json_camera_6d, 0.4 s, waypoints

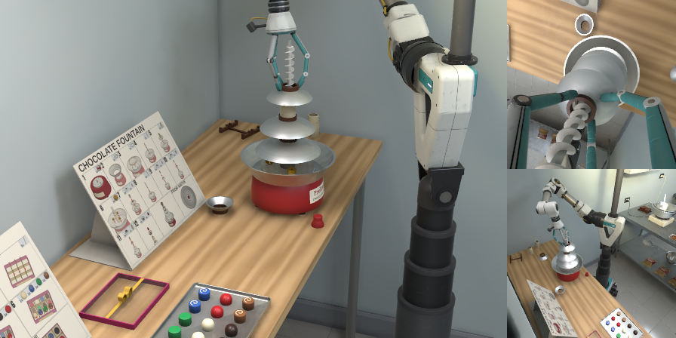R 91 -236 2259, 10 97 22, 55 -24 80, 48, tips 0 -33 199, 20 12 197, -30 17 199. Base. Camera 1078, 0 -91 -42
{"arm": {"position": [0.091, -0.236, 2.259], "rotation": [-0.829, -0.040, 0.558, 0.550, -0.235, 0.801], "gripper": 0.048, "thumb": [0.000, -0.033, 0.199], "index": [0.020, 0.012, 0.197], "middle": [-0.030, 0.017, 0.199]}, "base": [0.000, 0.000, 0.000]}

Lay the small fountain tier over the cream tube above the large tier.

{"arm": {"position": [0.093, -0.235, 2.262], "rotation": [-0.833, -0.039, 0.552, 0.543, -0.247, 0.802], "gripper": 0.032, "thumb": [0.000, -0.026, 0.197], "index": [0.020, 0.012, 0.197], "middle": [-0.022, 0.008, 0.197]}, "base": [0.001, 0.000, 0.000]}
